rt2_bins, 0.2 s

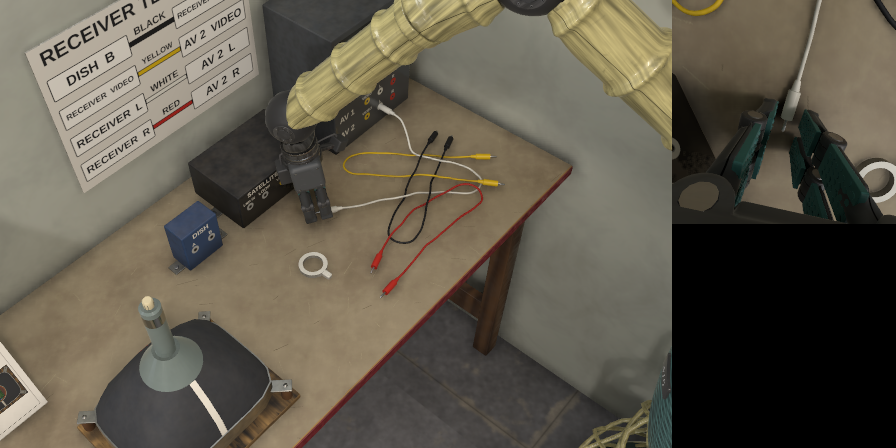R 794 -284 26, -11 -6 -99, -47 88 0, 25. Base. Camera 465 620 1119, 20 -61 -77, -96 -27 -3

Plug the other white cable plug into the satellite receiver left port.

0 125 126 125 128 128 128 198 128 128 128
